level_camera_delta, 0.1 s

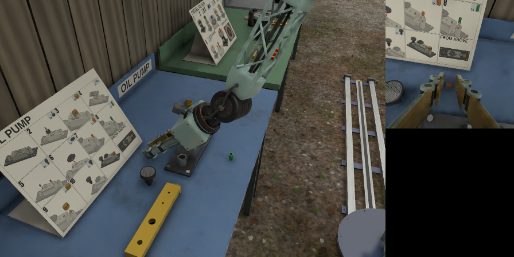R -137 658 768, -70 67 26, 35 0 94, 30. Camera 700, 0 60 80, 100 1 0

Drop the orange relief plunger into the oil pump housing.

R498506500500500500500
